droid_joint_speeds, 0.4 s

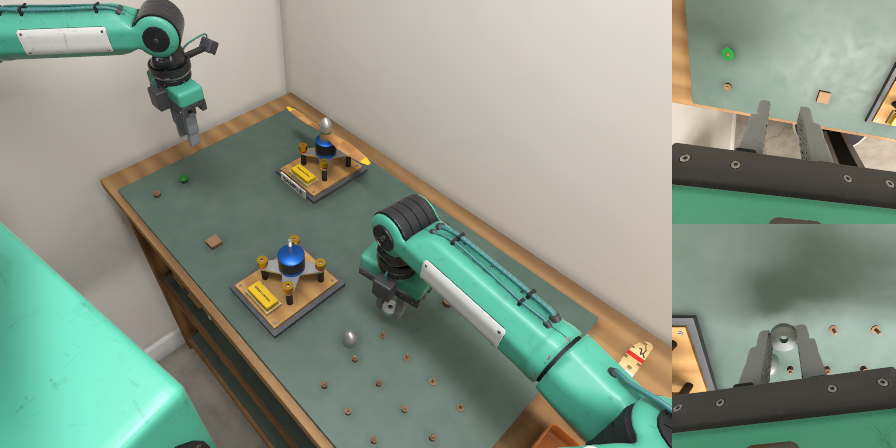R joints 76 37 -87 111 77 -89 74, 516 -124 79, 0 0 -100, -1 -100 0, 25. L joints 106 66 -102 113 97 -90 -143, 520 358 216, 0 0 -100, -15 -99 0, 29. Torso joints 679. Base. Camera 109 -305 769, 54 40 -74, 61 -79 1

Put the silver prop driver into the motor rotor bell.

[0.15, -0.46, 0.12, -0.07, 0.17, -0.22, 0.37, 0.99, 0.00, 0.00, 0.00, 0.00, 0.00, 0.00, 0.00, 0.74, 0.001, 0.000, 0.000, 0.000]
